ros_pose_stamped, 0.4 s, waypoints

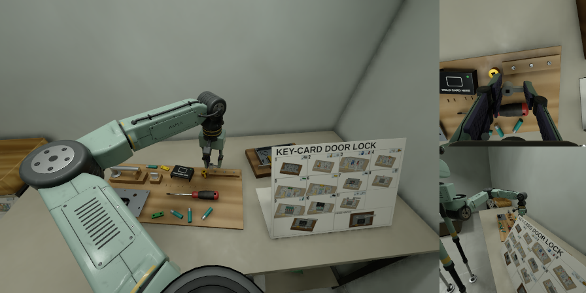R 699 -32 858, 0 0 -100, -31 -95 0, 35. Base. Camera 239 -9 1349, 74 -8 -66, -10 -99 0
pose: {position: {x: 0.6990, y: -0.0315, z: 0.8585}, orientation: {x: 0.988, y: -0.155, z: 0.001, w: 0.000}}
gripper: {position: 0.0355}
base: {forward: 0.0000, left: 0.0000, turn_left: 0.000}

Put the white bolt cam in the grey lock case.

pose: {position: {x: 0.7174, y: -0.0842, z: 0.8612}, orientation: {x: 0.899, y: -0.439, z: 0.002, w: 0.000}}
gripper: {position: 0.0259}
base: {forward: 0.0000, left: -0.0004, turn_left: 0.000}
